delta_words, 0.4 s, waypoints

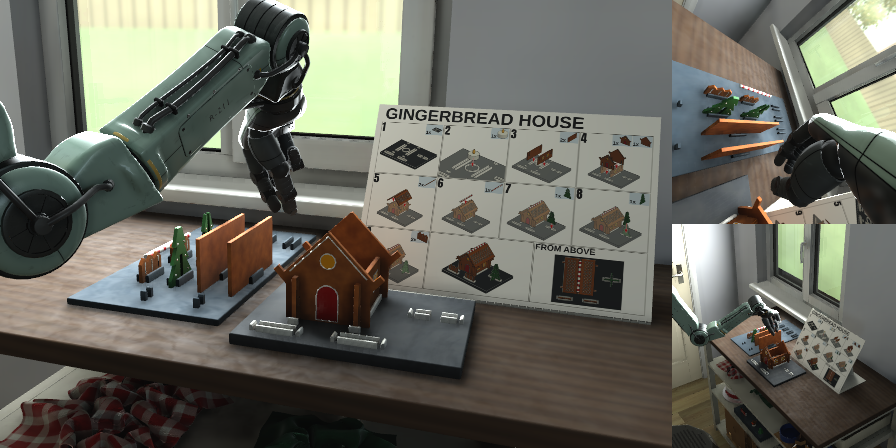R -70 211 901, 31 94 12, -40 1 92, 16, tips 20 39 149, 30 74 150, 8 73 149, -13 48 79. Base. Camera 351, 1 26 97, 100 -2 0

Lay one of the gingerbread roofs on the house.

R left 49 down 7 away 13 tipaway 2 ccw 25 tipleft 1 close 1t500500500i500500500m500500500r500500500 B500500500
